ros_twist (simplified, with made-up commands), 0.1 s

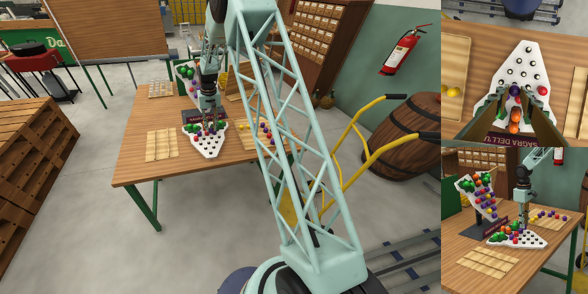R 902 52 932, 0 -1 -100, 0 100 -1, 33. Camera 60 191 1591, 69 -17 -70, -23 -97 0

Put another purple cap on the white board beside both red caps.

twist: {linear: {x: 0.000, y: 0.131, z: -0.025}, angular: {x: 0.00, y: 0.00, z: 0.00}}
gripper: {position: 0.000}
